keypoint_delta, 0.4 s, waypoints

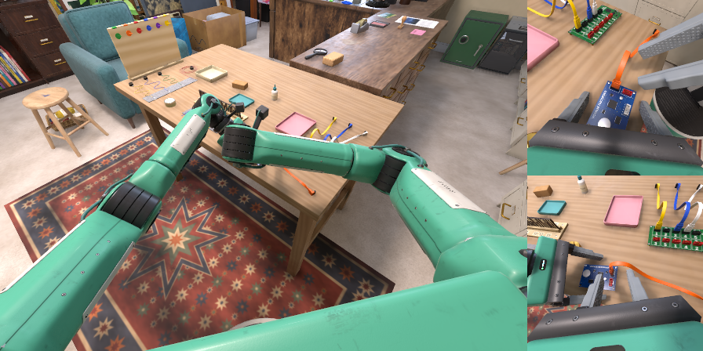R -4 465 513, 24 70 68, 95 0 -32, 41. L -35 524 558, 68 69 -24, -33 1 -94, 89. Camera 541, 0 75 66, 100 0 0

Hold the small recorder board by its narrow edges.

R501499501 L499500498
